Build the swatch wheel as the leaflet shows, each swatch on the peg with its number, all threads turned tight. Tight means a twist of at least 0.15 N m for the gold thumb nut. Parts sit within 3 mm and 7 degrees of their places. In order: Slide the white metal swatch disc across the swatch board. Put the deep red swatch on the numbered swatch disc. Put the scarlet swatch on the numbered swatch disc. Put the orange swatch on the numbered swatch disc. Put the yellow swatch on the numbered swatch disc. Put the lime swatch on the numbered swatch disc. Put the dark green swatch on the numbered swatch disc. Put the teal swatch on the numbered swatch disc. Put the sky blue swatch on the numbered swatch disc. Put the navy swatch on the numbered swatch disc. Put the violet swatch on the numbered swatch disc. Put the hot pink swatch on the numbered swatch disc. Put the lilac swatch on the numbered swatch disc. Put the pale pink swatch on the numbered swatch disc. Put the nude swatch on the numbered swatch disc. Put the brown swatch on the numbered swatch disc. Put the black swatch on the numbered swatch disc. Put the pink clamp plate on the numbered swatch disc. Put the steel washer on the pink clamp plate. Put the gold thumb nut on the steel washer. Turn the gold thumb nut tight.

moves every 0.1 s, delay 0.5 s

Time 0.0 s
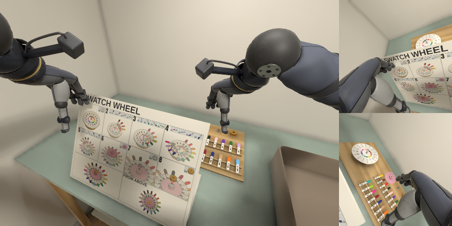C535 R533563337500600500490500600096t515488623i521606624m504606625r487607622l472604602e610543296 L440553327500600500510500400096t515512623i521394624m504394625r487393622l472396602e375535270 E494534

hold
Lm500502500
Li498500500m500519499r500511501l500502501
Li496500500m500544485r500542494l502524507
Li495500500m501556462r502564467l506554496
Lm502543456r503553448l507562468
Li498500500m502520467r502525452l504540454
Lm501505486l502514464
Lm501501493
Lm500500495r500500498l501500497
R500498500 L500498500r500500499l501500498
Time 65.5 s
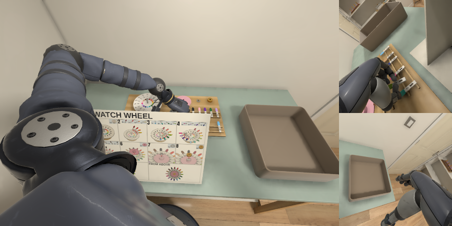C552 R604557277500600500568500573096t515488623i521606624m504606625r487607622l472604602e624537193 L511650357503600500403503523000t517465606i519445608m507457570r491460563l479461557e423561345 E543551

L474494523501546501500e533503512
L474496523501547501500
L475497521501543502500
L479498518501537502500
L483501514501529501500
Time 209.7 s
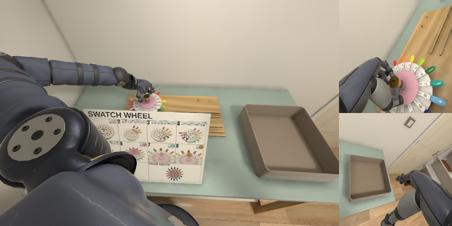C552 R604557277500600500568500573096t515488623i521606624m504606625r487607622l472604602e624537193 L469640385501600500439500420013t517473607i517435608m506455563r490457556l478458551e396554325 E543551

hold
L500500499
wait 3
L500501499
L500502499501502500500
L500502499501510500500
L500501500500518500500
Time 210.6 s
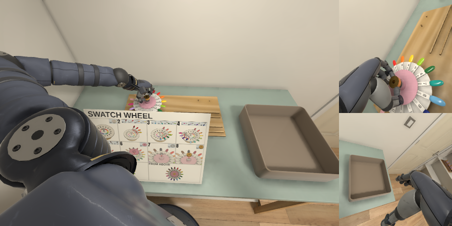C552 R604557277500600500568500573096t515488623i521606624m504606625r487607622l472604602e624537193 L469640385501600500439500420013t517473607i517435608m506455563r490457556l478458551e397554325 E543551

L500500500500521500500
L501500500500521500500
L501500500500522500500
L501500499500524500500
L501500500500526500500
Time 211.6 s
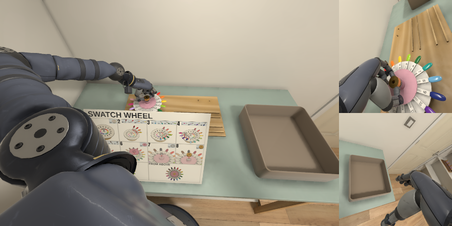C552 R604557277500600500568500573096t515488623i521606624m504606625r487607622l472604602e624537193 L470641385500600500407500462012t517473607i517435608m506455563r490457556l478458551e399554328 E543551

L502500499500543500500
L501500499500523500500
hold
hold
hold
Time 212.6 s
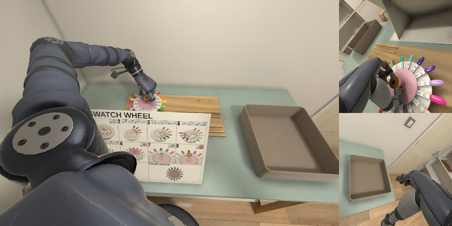C552 R604557277500600500568500573096t515488623i521606624m504606625r487607622l472604602e624537193 L471641385501600499420501561013t518473607i517435608m506455563r490457556l478458551e419556344 E543551

Lt499506500i499494499m500500502r500501501l500501501
L500500500m500501506r500503503
Lt499501499r500502506l500501504
L500499500501500501500m500500506l501501503
L500496499503500504500m500500506l501501506
L500495498504500506500t500499500r500500502
L502496498505500507500r500500502l500501504
L506499500506496509500r500500502l500500502
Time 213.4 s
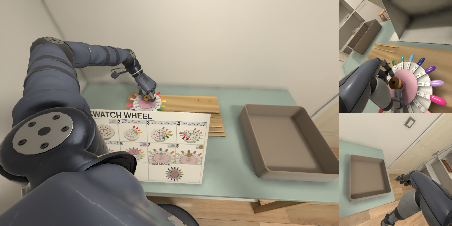C552 R604557277500600500568500573096t515488623i521606624m504606625r487607622l472604602e624537193 L471641385501600499420501561022t517480607i517429608m506456565r490459557l478459551e419556344 E543551

L514502506507485511500m500500501r500500502
L521503507507476511500r500500502
L523502500504474506500r500500502e504494503
L520501492501473502500t500496498
L509501485500472500500t503497498
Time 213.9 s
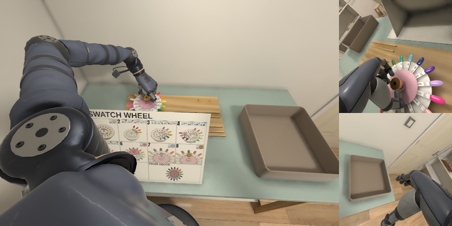C552 R604557277500600500568500573096t515488623i521606624m504606625r487607622l472604602e624537193 L470640385494600504421493560021t517479606i517428607m506456573r490460563l479460558e417554343 E543551

L496501484500472499500
L485500490500473499500t504499500
L479500499500473500500
L478501509499472500500t501502501
L484501518500472500500t499502501
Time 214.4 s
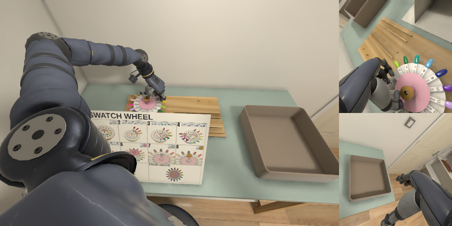C552 R604558277500600500568500573096t515488623i521606624m504606625r487607622l472604602e624538192 L479642386475597506406474523022t514479607i517428607m506456574r490460566l478461559e418553343 E543551

L491501524500473500500t497502501
L501501525500473500500t496500500
L510501521500473500500t496499500
L518500514501473500500t497498499
L518500501501473500500t501498499
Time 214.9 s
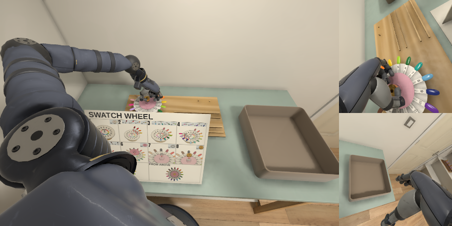C552 R604558277500600500568500573096t515488623i521606624m504606625r487607622l472604602e625538193 L473642383476597492407474473019t520476605i517428607m506456574r490460566l478461559e408553336 E543551

L513500489500473500500
L502500482500473500500t505500500
L491502481500473501500t504501501
L481502486500473501500t503504501
L474501494500472500500
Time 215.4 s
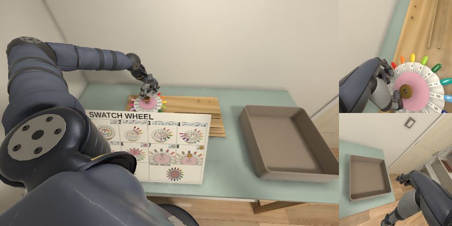C552 R604558277500600500568500573096t515488623i521606624m504606625r487607622l472604602e625538193 L472642392482597482430474433022t514479607i517428607m506456574r490460566l478461559e412553339 E543551

R499500501 L473502503500472500500t499503501
L477502512499473500500t497501500
L486502518499473501500
L497502521500473501500t497497498
R501501502 L510501515500473500500
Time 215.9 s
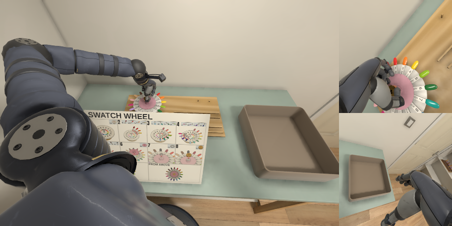C552 R604558277500600500568500573096t515488623i521606624m504606625r487607622l472604602e624538193 L473642386494597475477475406018t519476606i517428607m506456574r490460566l478461559e408553336 E543551

L516500505500473500500t502498499
R502500498e499500500 L518500492500473500500t504500501e520497514
L513501483499472501500t504501501
L504501476499472501500t503506502
L497501477500477501500t501506502
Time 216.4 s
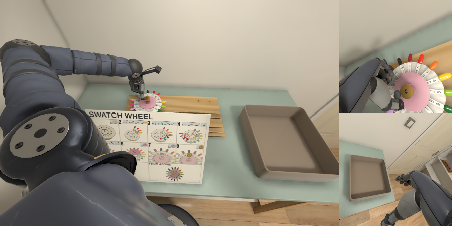C552 R604558278500600500568500573096t515488623i521606624m504606625r487607622l472604602e625538193 L464642392507597476527474407022t514480607i517428607m506456574r490460566l478461559e409554337 E543551

L496501486500488501500t499505502
R499500501 L497500496t498502501
L499500500499500500500t498499500
hold
hold
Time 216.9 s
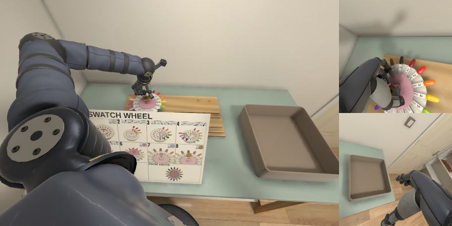C552 R604557277500600500568500573096t515488623i521606624m504606625r487607622l472604602e624537192 L470641389518597482566474430017t518475605i517428607m506456574r490460566l478461559e416552342 E543551

R500499498 L501500500
hold
L494500497500499500500
L485500493500497500500
L481500498500496500500
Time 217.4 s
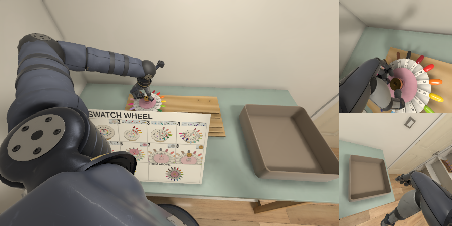C552 R604557278500600500568500573096t515488623i521606624m504606625r487607622l472604602e624537193 L469642384520597485577475441022t517479607i517428607m506456574r490460566l478461559e415553342 E543551

R499500500 L480500507500496500500
L486501516500496500500t500497499
L496501521500495500500
L508500518500495500500t503498499
L517500512500496500500t504499500
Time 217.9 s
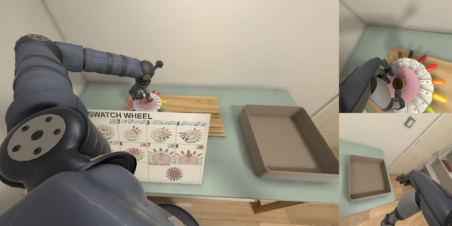C552 R604557277500600500568500573096t515488623i521606624m504606625r487607622l472604602e624537192 L467641384520597485578474442022t517479607i517428607m506456574r490460566l478461559e413553340 E543551

L520501502500496500500t504501500
L520501492500496500500t503503501
L513501484500496500500t501505502
L504501479500496500500t499505502
L493501480500496500500t497505502
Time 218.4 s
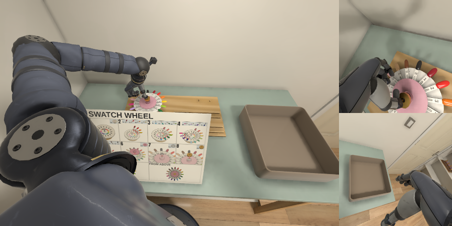C552 R604557277500600500568500573096t515488623i521606624m504606625r487607622l472604602e625537193 L462641390522597486582474449019t514476605i517428607m506456574r490460566l478461559e414553340 E543551

L484500485500496500500
R498499500 L480500496500496500500t497501501
L480502505500496500500
L486502515500495500500t499497499
L495501520500495500500
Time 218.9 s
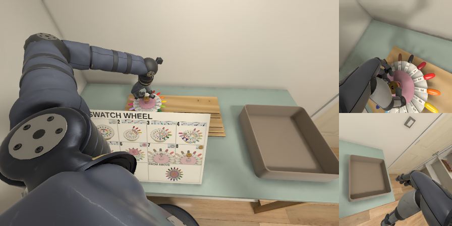C552 R604557277500600500568500573096t515488623i521606624m504606625r487607622l472604602e624537192 L469641387523597488586474455019t521476606i517428607m506456574r490460566l478461559e417553343 E543551

L506501519500496501500t503498499e515497511
L517500515500496500500t505499499e520497514
L516498509e515497510
L509495503500499501500t504503501
L508492495502500506500t502504502
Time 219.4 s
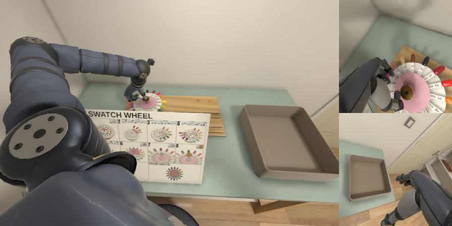C552 R604557277500600500568500573096t515488623i521606624m504606625r487607622l472604602e624537193 L461642385524597490589474463023t513480607i517428607m506456574r490460566l478461559e412553340 E543551

L510491487504500512500t500502501
R500500499 L513494484506500516500
L514498484506500516500t498500500
L509503490503500511500
R500500501 L502507497501500504500
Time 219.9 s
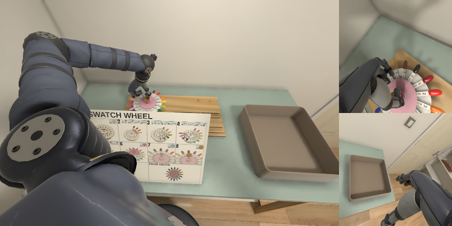C552 R604557277500600500568500573096t515488623i521606624m504606625r487607622l472604602e624537193 L464641390525597491591474468018t517476605i517428607m506456574r490460566l478461559e418552343 E543551

L499509499
L499509500500500500500
L500506500
R501501499 L501502500
hold
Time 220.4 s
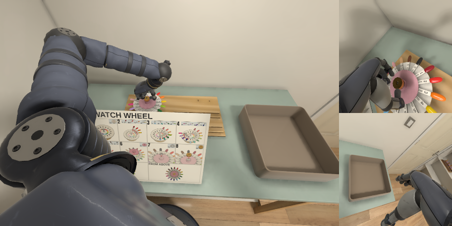C552 R604557277500600500568500573096t515488623i521606624m504606625r487607622l472604602e624537193 L469639384500600500594500467021t517478606i517428607m506456574r490460566l478461559e428552349 E543551

hold
Lt500498500i500502500
R500499500 Lt501495500i501505500
hold
Li501505500
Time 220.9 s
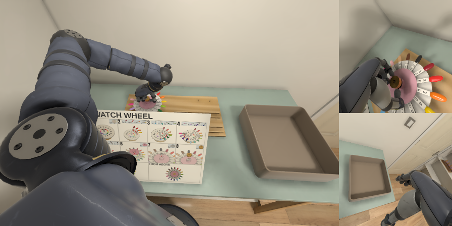C552 R604557277500600500568500573096t515488623i521606624m504606625r487607622l472604602e624537193 L469643384499600500594501467021t516478606i517428607m506456574r490460566l478461559e431553349 E543551

Lt500502500i500505500
L500500500t500502500i500501500
Lt500496498i501506497m500500498r500500498l501500499
Lt501489496i502510495m500500497r500500497l501500497
Lt500493498i501507497m500500497
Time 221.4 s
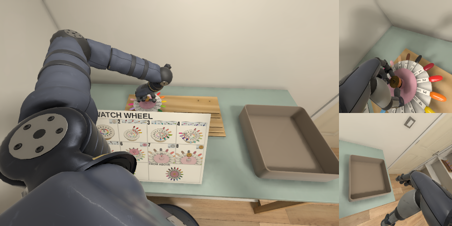C552 R604557277500600500568500573096t515488623i521606624m504606625r487607622l472604602e624537193 L469643384499600500594501467016t517475606i517432607m506456574r490460566l478461559e431553349 E543551

Lt500493498i501508497m500500497r500500497
Lm500500497r500500497l500500498
Lm500500497l500500498
L500500500500501500500t501493498i502509497m500500497r500500497l500499498
L500500500500511500500t501493497m500500497r500500497l500499498
